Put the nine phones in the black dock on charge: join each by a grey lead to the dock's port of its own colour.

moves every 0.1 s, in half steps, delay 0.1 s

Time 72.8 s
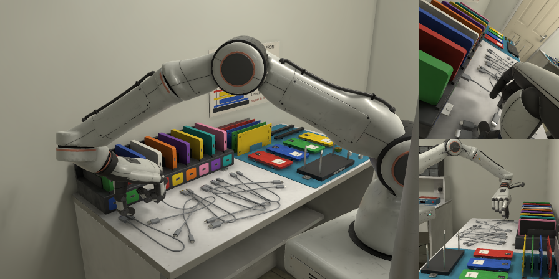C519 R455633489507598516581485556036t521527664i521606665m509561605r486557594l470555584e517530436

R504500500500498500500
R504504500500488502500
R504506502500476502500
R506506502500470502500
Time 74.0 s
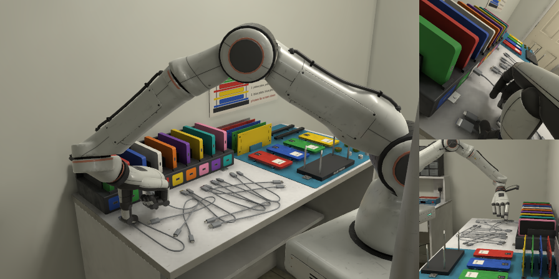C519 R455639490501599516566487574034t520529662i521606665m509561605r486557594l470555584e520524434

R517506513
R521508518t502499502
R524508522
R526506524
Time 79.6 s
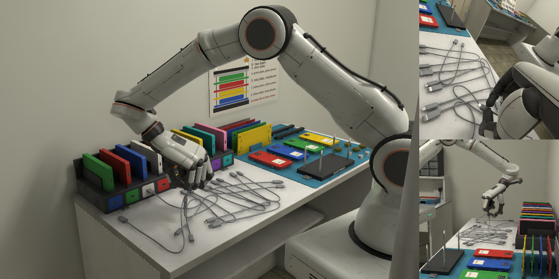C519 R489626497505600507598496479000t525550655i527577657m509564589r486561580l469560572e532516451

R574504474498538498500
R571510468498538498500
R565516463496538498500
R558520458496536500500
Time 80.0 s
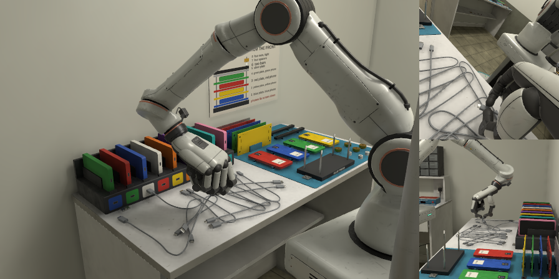C519 R504628490507600504588496453000t525550655i527577657m509564589r486561580l469560572e540509453

R550524452496536500500
R541528445498536500500
R530530446498532502500
R520526455498526502500
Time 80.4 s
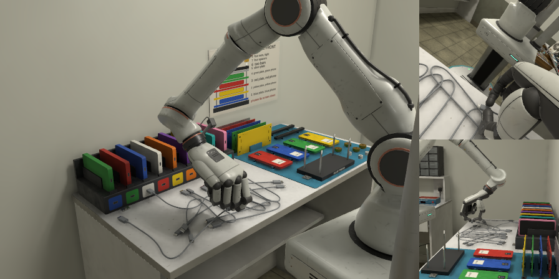C519 R514634479508600501572495431000t525550655i527577657m509564589r486561580l469560572e545505453

R511522467496518502500
R498522478
R493522487498502502500
R493520491t502506497i500495497r499501499
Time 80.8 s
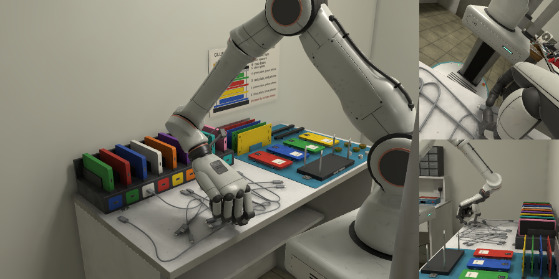C519 R515640473507600499564495423000t525550655i527577657m509564589r486561580l469560572e545505454

R496512496t502507497i500494497
R498504498t501504498i500496498
Rt499504498m500500501r500500501l501499501
Rm500500502r500499501
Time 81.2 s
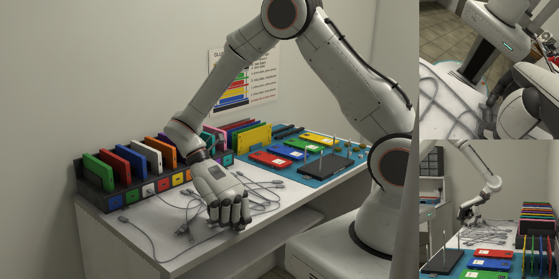C519 R513642472507600499564495423000t526550655i526577657m509564589r485561579l469560572e544507454

Rm500500503r500499502l501499502
hold
hold
hold
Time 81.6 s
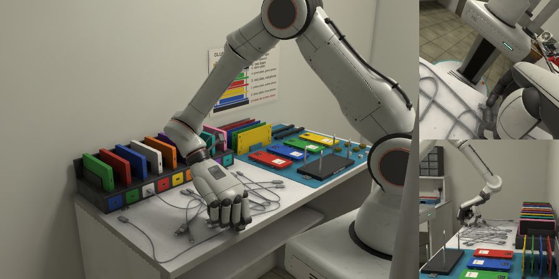C519 R513642472506600499564495423000t525550655i526577657m509563592r485560582l469558574e544507454

hold
hold
hold
hold
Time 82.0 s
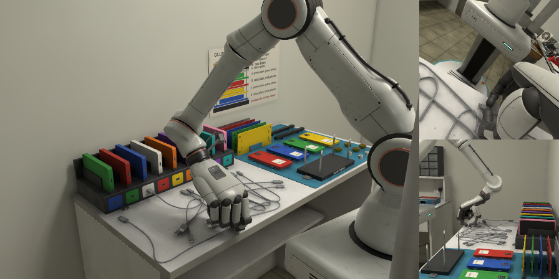C519 R513642472506600498564495423000t525550655i526577657m509564592r485560582l469558574e544507454

Rr500500501l501500501
Rt499501499i500500499m500500503r500499502l501499502
Rt499496500i499508499r500497505l500500504
Rt499491501i498514499m500499506r500499504l501498507
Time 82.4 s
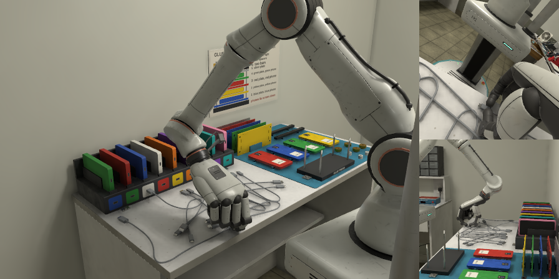C519 R513642472506600498564495423000t525550654i526578657m509563593r486559584l469558576e544507454

Rt500491500i498513500r501496506l500499504
Rt500494500r501498505l500500504
Rt500497500m499499508r500499504l500500502
Ri500501500l501500502
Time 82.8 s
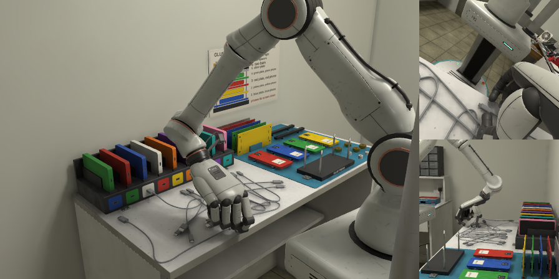C519 R513642472506600498564495423015t524541654i524592656m509562599r487556591l469557582e544507454

Rm500500503r499501502l501499503
Rm500501501r500501502l501499501
Rl500499501
hold
R502498498m500500501
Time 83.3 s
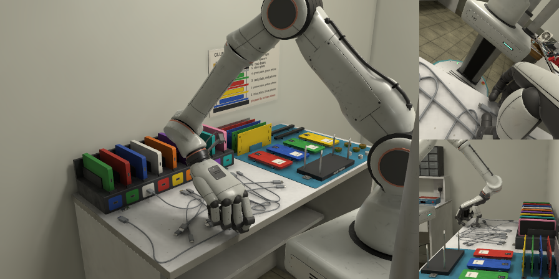C519 R513642472506600499564495423016t524540655i524593656m509562605r486557593l470556584e544507454

R502494498
R502490500l501500500
R502482500t500501500
R502474500502498500500
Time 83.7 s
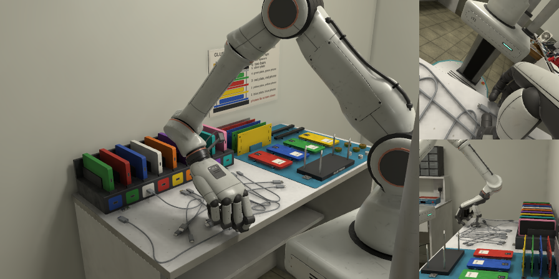C519 R513641472506600498564495423016t524540655i524593656m509562605r486557594l470555584e544506454

R504472498508488499500
R504478496514474499500
R500480496520462500500
R498478498524456500500
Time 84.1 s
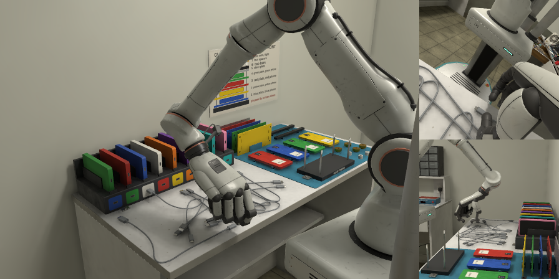C519 R514636472506600505571499430015t524541655i524593656m509562605r486557594l470556584e546502449

R496478500522452502500
R494480500520450504500
R492486501514448503500
R492488501510446503500
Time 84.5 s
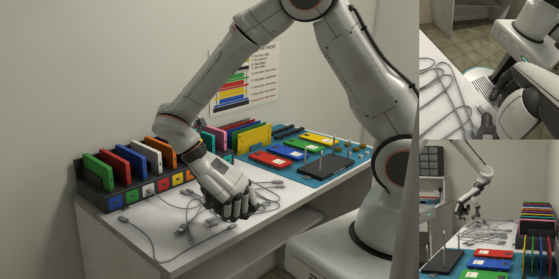C519 R512632473500598522591509459015t524541655i524593656m509562605r486557594l470556584e549497438

R492492503504448502500
R490494503502448502500
R490496503500448500500
R490498503500446500500
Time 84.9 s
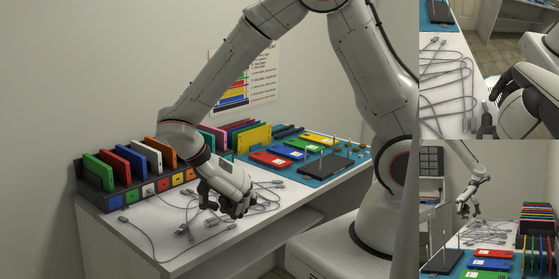C519 R509630474488596523599513499015t524541655i524593656m509562605r486557594l470556584e554493432

R490498505500446500500
R488498505498448498500
R486498505498448498500
R486498505498446498500
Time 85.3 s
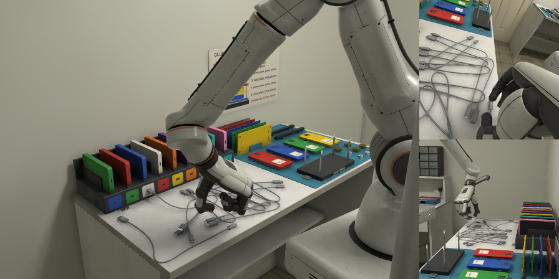C519 R505630474481597516591512539015t524541655i524593656m509562605r486557594l470556584e558491429

R486498505498446498500
R485498507500448498500
R483498507500448498500
R483498507500448498500
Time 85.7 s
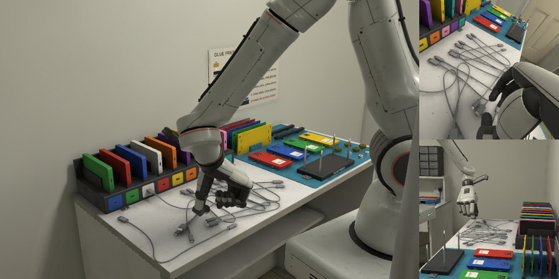C519 R501630475478597506568511572015t524541655i524593656m509562605r486557594l470556584e563488427

R483498507500448498500
R483498507500448498500
R481498507500448498500
R481498507500448498500
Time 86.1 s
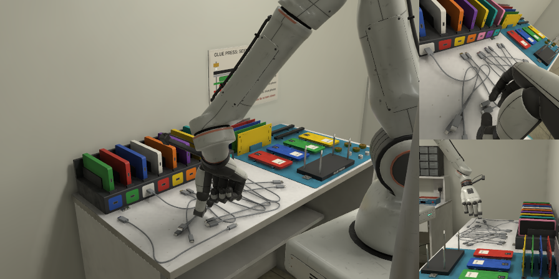C519 R497630475480598497535510593015t524541655i524593656m509562605r486557594l470556584e568487427

R479498506502446500500
R481498507502446500500
R481498507502448500500
R483498507502448500500
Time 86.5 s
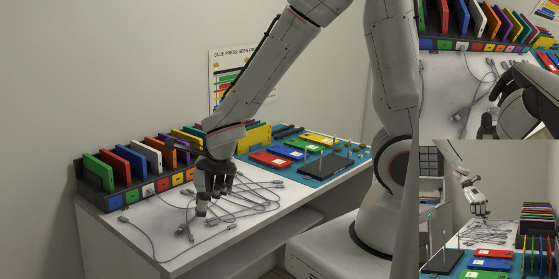C519 R493631476485598490495509599015t524541655i524593656m509562605r486557594l470556584e572486428

R483498507500448500500
R483496507500448500500
R483496507502448502500
R484498505502448504500
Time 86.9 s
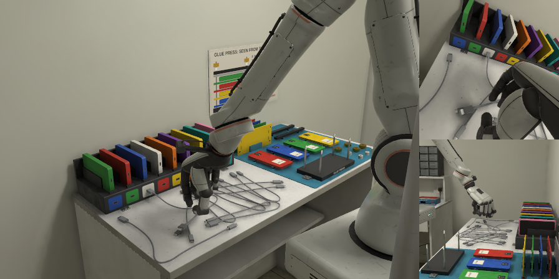C519 R489631477492599486456509589015t524541655i524593656m509562605r486557594l470556584e573486430

R486500505500450504500
R488500505500456506500
R492502505502458506500
R494506505501452508500
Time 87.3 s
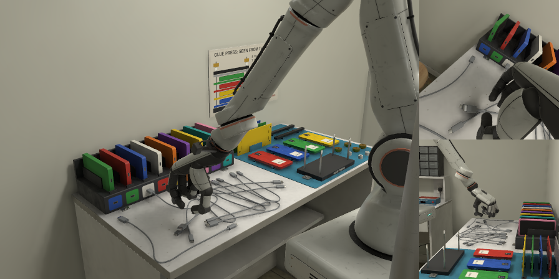C519 R486632477495599484426507567015t524541655i524593656m509562605r486557594l470556584e572487434

R496510504501454508500
R500510502502462506500
R500506502502474506500
hold
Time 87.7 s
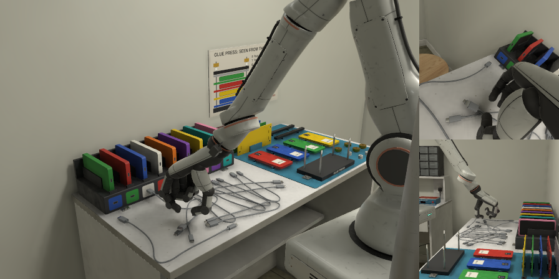C519 R485634478497599485408503539015t524541655i524593656m509562605r486557594l470556584e569489440

hold
hold
R492510477486504503500
R485520459477508506500i500499500
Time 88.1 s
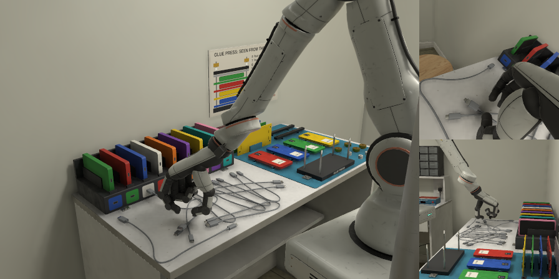C519 R485634478496599485406501534015t524541655i524593656m509562605r486557594l470556584e568489441

R488524469484506505500
R497518490
R502514498
R502510500
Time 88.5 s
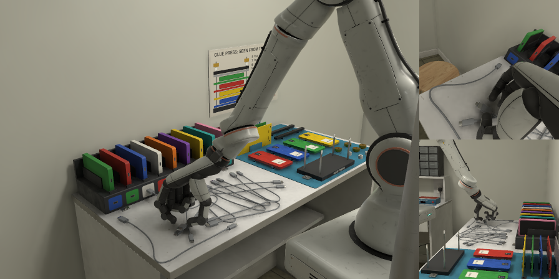C519 R482639472493596475407503537015t524541655i524592657m509562605r486557594l470556584e564492444

R502506500500500502500
R502504500
hold
hold
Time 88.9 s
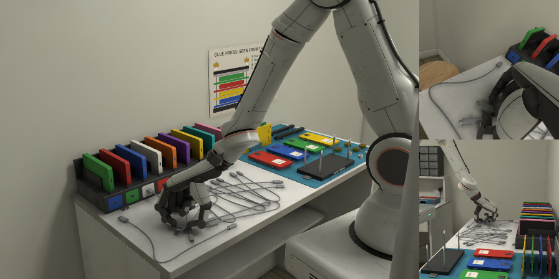C519 R482641472492596474407502537015t524541655i524592657m509562605r486557594l470556584e562493446

hold
R502500500500498500500t500504500i500495500
hold
R502500500500496500500t500504500i501495500
R502500498502496500500t500503500i501495500
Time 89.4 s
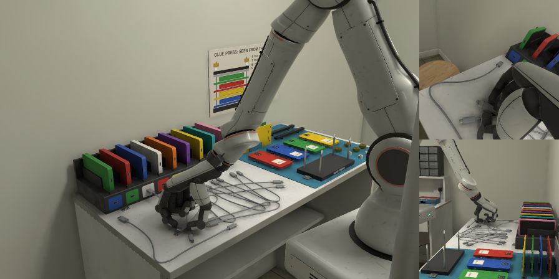C519 R482641472492596474407502536010t524544655i525589657m509562605r486557594l470556584e562493446

Ri501495500
Rt500503500i500495500
Rt500503500i500495500
R502500500t500504500i500495500
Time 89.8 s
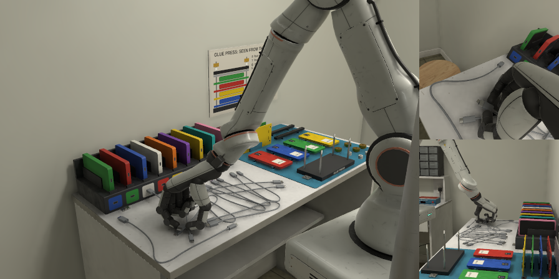C519 R482642472493597475406502535005t524547655i526584657m509562605r486557594l470556584e562493446

Rt500500499i500498499
Rt501502498i501497497m500500497r500500498l500500498
Rt501505497i501495496m500499495r500500496l501500496
Rr500500496
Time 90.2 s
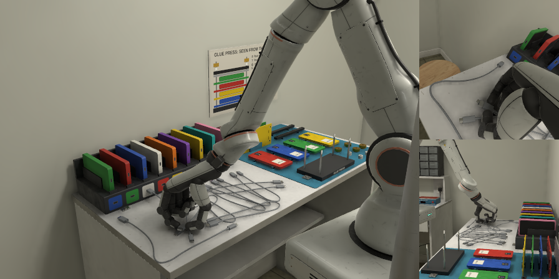C519 R482642472493597475406502535003t524547655i526582657m509562605r486557593l470556584e562493446

Rt500506498i501495498m500500495r500500496l501501496
Rm500500495r500500496l501501496
Rt500507498i501493498m500500496r500500496
R502492500t501511496i501490495m500500496r500501496l500501497
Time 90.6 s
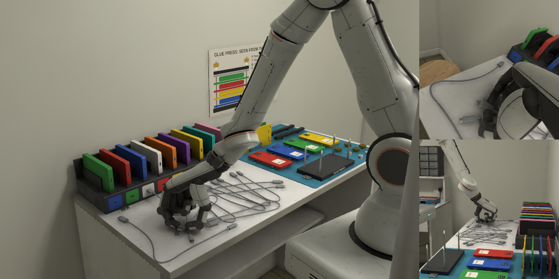C519 R482642472493597475406502535002t524548654i526581656m509561598r486557588l470557579e562493446

R502484500i502489494m500500496r499501496l500501497
R500482500500510498500t502512495i502488494m500500496r499501496l500501497
R500482500498520494500m500501496r499501497l500501497
R498482502499528492500r500502498l500501498
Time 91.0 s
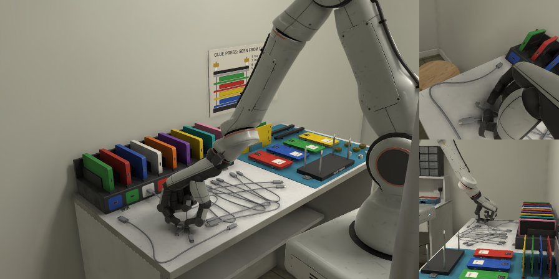C519 R482640472493597475407502537000t524549654i526581656m509561593r486557583l470558575e563492444

R498480504501532492500
R498480504501534492500m500502499r500502499l500501499
R498482504503536492500
R494484505503536492500r499502499
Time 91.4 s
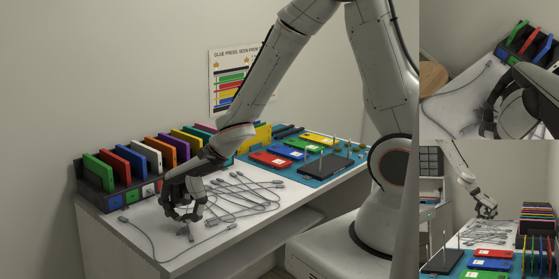C519 R481636472492597476419508558001t524549654i526581656m509563590r486559581l469559573e566489438

R492486505502534494500
R489488509502534494500
R491490509502536494500
R489492507504534496500
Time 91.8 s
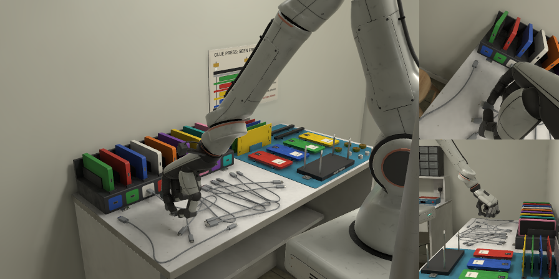C519 R479633474491597479438511578002t524549654i526581656m509564589r485561580l469560572e567488434

R487492509504534496500
R487494511504536496500
R487494511504536496500
R485496509504534496500
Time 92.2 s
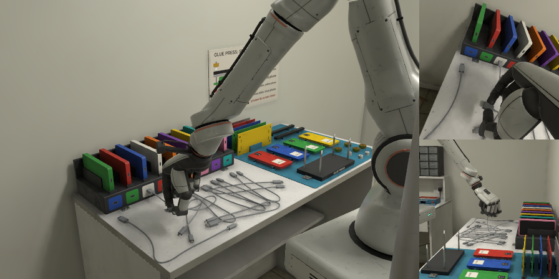C519 R476632477488598484461510592002t524549654i526581656m509564589r485561580l469560572e564489432

R485498511504534496500
R485498513504536496500
R485500511504534498500
R485500509502534498500
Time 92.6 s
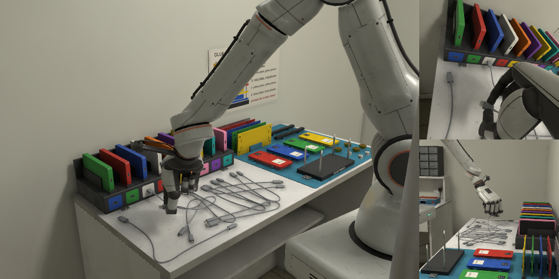C519 R472631479487599490488508599002t524549654i526581656m509564589r485561580l469560572e558491431

R487500511502534498500
R487502511502534496500
R485504511502536496500
R485504509500536498500
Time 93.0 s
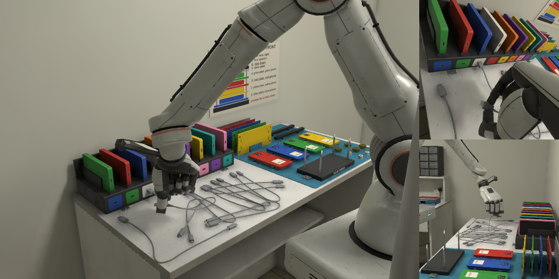C519 R469632482487599495514507599002t524549654i526581656m509564589r485561580l469560572e550495432

R487504509500536498500
R489504509498534498500
R489504509498534498500
R489504509498534498500
